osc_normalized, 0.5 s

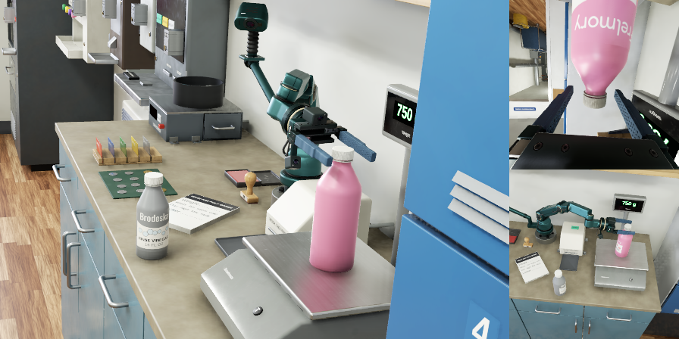R 178 538 315, -14 98 -14, -99 -14 0, 80. Camera 798 1643 680, -36 -88 -30, -93 36 6

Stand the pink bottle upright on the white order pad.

[-0.003, -0.001, -0.002, 0.000, 0.000, 0.000, 0.33]
